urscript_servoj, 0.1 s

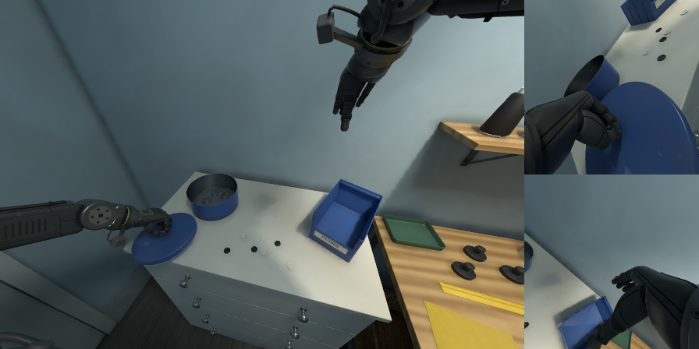R joints 153 19 -124 88 -62 68 -123, 515 -36 429, 0 0 -100, 100 0 0, 81, tips 13 -10 103, 18 89 104, 3 90 105, -11 90 102, -24 88 86. L joints 21 105 -50 117 107 -21 -23, 403 423 49, 3 -2 -100, -89 45 -4, 2, tips 13 -32 103, 17 -41 104, 2 -52 107, -11 -40 102, -23 -42 92. Torso joints 805. Camera 140 39 542, 78 18 -60, 23 -97 1
servoj([2.6740, 0.3230, -2.1588, 1.5311, -1.0790, 1.1897, -2.1530]) # right
rq_move(0) # right
set_thumb([0.013, -0.010, 0.103]) # right
set_index([0.018, 0.089, 0.104]) # right
set_middle([0.003, 0.090, 0.105]) # right
set_ring([-0.011, 0.090, 0.102]) # right
set_little([-0.024, 0.088, 0.086]) # right
servoj([0.3704, 1.8377, -0.8716, 2.0347, 1.8685, -0.3655, -0.3988]) # left
rq_move(249) # left
set_thumb([0.013, -0.032, 0.103]) # left
set_index([0.017, -0.041, 0.104]) # left
set_middle([0.002, -0.052, 0.107]) # left
set_ring([-0.011, -0.040, 0.102]) # left
set_little([-0.023, -0.042, 0.092]) # left
set_torso([0.805])

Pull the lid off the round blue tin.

servoj([0.3457, 1.8029, -0.8869, 2.0150, 1.8182, -0.3362, -0.3831]) # left
rq_move(255) # left
set_thumb([0.014, -0.052, 0.094]) # left
set_index([0.017, -0.036, 0.101]) # left
set_middle([0.004, -0.036, 0.100]) # left
set_ring([-0.010, -0.040, 0.102]) # left
set_little([-0.023, -0.043, 0.092]) # left
